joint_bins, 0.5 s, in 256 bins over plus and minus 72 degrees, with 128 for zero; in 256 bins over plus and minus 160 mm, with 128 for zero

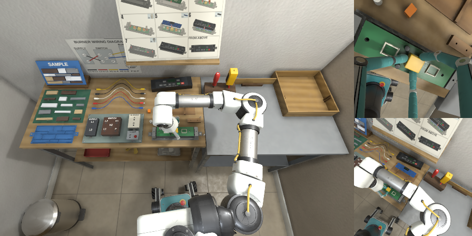R joints 95 28 -89 111 -100 100 0, 460 -51 58, 16 -18 -97, -15 -98 15, 26, tips 0 -17 197, 18 10 199, -18 10 199. Torso joints 301. Camera 105 -14 955, 43 -6 -90, -15 -99 0

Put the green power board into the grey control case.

124 128 125 128 123 125 128 16 128 128 128 127 128 127 129 129 127 128
